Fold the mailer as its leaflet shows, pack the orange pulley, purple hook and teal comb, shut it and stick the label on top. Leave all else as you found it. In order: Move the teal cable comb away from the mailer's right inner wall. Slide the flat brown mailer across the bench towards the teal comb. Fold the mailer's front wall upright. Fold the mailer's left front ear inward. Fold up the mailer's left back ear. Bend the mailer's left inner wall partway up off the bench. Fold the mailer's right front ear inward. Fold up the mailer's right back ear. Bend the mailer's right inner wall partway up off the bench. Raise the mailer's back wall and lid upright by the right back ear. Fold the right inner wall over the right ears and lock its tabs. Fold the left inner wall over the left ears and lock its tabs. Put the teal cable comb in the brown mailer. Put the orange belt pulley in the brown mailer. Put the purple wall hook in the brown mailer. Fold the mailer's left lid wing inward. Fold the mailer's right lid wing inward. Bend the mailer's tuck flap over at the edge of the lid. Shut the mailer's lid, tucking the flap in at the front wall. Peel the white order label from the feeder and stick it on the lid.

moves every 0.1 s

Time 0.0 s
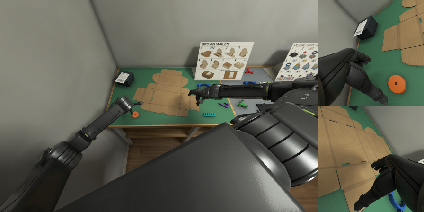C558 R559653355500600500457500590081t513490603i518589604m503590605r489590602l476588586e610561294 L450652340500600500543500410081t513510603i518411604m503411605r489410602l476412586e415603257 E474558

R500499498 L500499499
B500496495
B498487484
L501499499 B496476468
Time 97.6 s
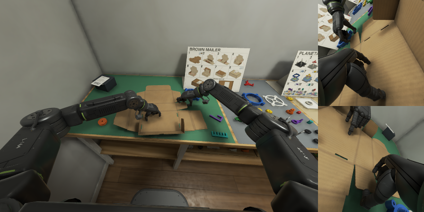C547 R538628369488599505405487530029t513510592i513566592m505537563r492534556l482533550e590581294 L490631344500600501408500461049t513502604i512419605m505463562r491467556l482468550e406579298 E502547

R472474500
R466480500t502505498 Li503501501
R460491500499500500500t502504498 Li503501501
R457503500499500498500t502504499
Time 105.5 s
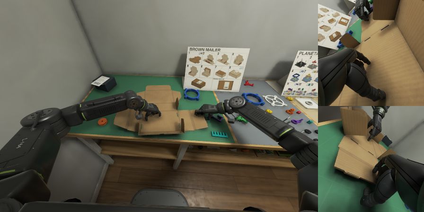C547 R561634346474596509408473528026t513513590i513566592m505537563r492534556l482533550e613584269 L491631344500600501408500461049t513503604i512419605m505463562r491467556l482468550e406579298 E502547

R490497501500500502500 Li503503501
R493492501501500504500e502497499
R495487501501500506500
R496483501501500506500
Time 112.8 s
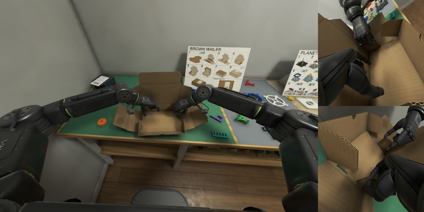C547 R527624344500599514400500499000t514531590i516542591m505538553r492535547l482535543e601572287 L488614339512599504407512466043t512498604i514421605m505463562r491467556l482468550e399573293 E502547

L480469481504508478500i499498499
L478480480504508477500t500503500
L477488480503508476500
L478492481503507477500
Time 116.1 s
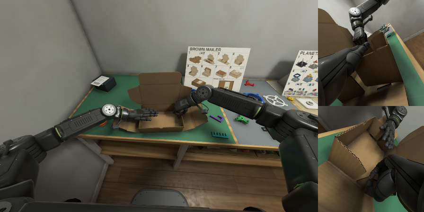C547 R527625344500599514400500499000t514531590i516542591m505538553r492535547l482535543e601572288 L480630333548587497415546474024t546412562i523380581m504371586r485378582l467397571e391589276 E502547

L500516503t498500500
L501513499t498500500
Lt502501500
hold
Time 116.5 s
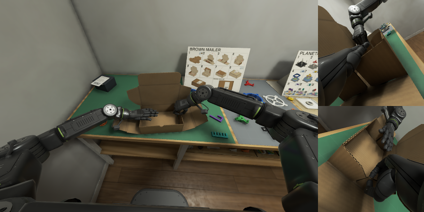C547 R527625345500599514400500499000t514531590i516542591m505538553r492535547l482535543e601572288 L480632335548588498415546475024t545412562i523380581m504371586r485378582l467397571e392590277 E502547

hold
R500501500 Lt501501500
Rt501510495i502490493 Lt504502500
R500500500t501503499i501496498 Lt508504500
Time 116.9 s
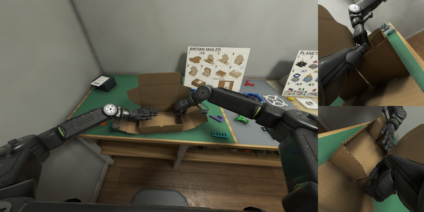C547 R527625344500599514400500499000t514531590i516542591m505538553r492535547l482535543e601572288 L480632335547588498415545474023t540411562i523380581m504371586r485378582l467397571e392590277 E502547

R500496500t500499500i500501500
R500481499499501500500t500498500 Lt509504500l500501500
R501465498498503500500t500498500i500502500 Lt511504501
R509454496496505503500t500498500i499502500 Lt511504501
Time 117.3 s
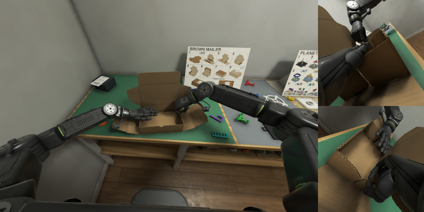C547 R528619344500599512400500501000t514528591i516544592m505538553r492535547l482535543e601570287 L480631335547588497414545474025t547413562i523380581m504371586r485378582l467398572e392590277 E502547

R519452495495508506500t500495500i499508500m500499502r500500501l500500501 Ll500501501
R532455493493511510500t499490501i498513500m500500505r500500503l500499503 Lt504502500l499500500
R542461492493513513500t499491500i498513500m500499506r500499503l501497504 Lt503502500
R551467492494514515500t500495500i499508500m500499506r500499505l500499503e533492462 Lt503501500
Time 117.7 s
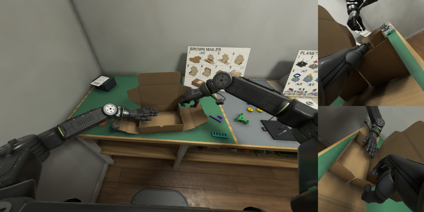C547 R536606342492599507401492511014t514520591i514556592m505537557r492535550l482534545e608566281 L480631335547588497415545475025t547413563i523380581m504371586r485378582l466398572e392590277 E502547

R557473493496514515500t500500499m500500504 Lt504502500
R562479494499515514500m500500503r500500504l500500501 Lt504502500l501500500
R561485495501515512500r500500502l500500501 Ll501499500
R545491497501511508500l500500501 Lt504502500
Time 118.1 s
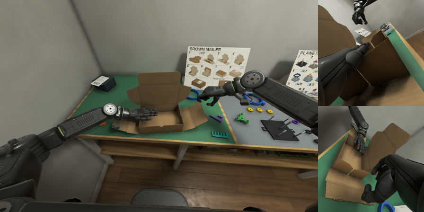C547 R556598340476597508408475529015t514520590i514559592m505536562r492534555l482533547e618564267 L480631335547588497414545474024t545413562i523380581m504371586r485378582l467397571e392590277 E502547

R525496498m500500501r500500501l500500501 Lt503501500l500500501
Rl500500501 Ll500500501
Rl501499502 Ll500499499
Lt505502501
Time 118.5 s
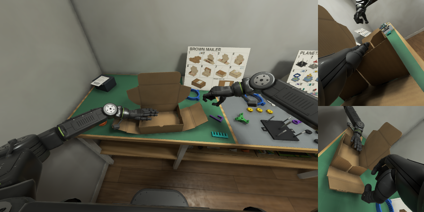C547 R560598340474596509409473532015t514520590i514559592m505536562r492534555l482533549e621564263 L480631335547588497414545475024t545412562i523380581m504371586r485378582l467396571e392590277 E502547

Lt506503501
Lt506503501
Lt505503500
R498498499 Lt505502500
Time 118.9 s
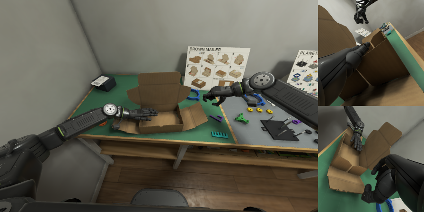C547 R560598340474596509409473532015t514520590i514559592m505536562r492534555l482533550e621564263 L480631335547588497415545475025t547413563i523380581m504371586r485378582l467396570e392590277 E502547

R498498498
R498498498 Ll499501500
hold
Ll499500499
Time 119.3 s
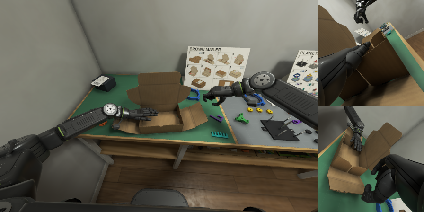C547 R560597340474596509409473532015t514520590i514559592m505536562r492534556l482533550e621564263 L480631335547588497414545475025t548413563i523380581m504371586r485378582l466397571e392590277 E502547

Ll500501501
Ll501501501
Rt500499501i500501501
Rt501495506i499506507m500501507r500499502l500500501 Ll501501501
Rt500485513i500517513m499510527r500498517l501498511 Lt503501500
Rt502475512i502522511m498534539r497520541l499506530
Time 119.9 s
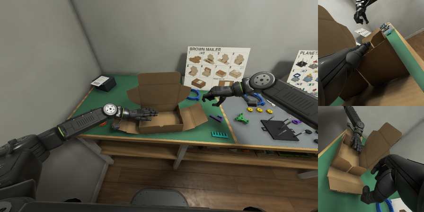C547 R560597340474596509409473532026t514514597i513567600m505537574r492532561l483531553e621564263 L480631335547588497414545475025t548413563i523380581m504371586r485378582l467398572e392590277 E502547

Rt501476506i504522504m499545532r497545543l496533539
Rt499486501i503512500m500538515r497555525l492555523 Lt504502500
Rt498494499i502505499m500523502r500534506l495542507 Lt503502500
Rt498497500m500511500r501515498l499522495 Lt503501500l499500500
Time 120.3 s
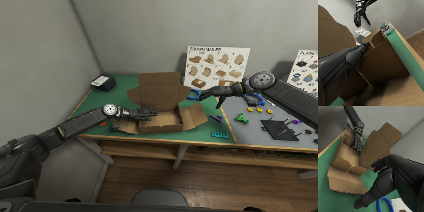C547 R560597340474596509409473532081t514491604i517589604m504584606r489583603l476579590e621564263 L480631335547588497415545475025t546413562i523380581m504371586r485378582l467398572e392590277 E502547

Rr501507499l501508496
Rm500502500l500505497
Ll500499500
Rl499504498 Lt504502500
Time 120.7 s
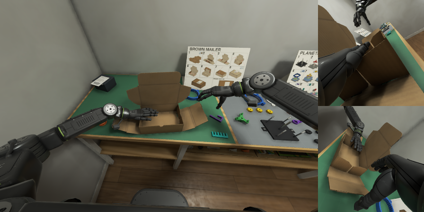C547 R560597340474596509409473532081t513489603i517589604m504589606r490590602l477584588e621564263 L480632335547588497414545475025t547413562i523380581m504371586r485378582l466397572e392590277 E502547

hold
Lt504502500l500499499
Ll501500500
hold
Ll500501501
Lt505502501l499500500
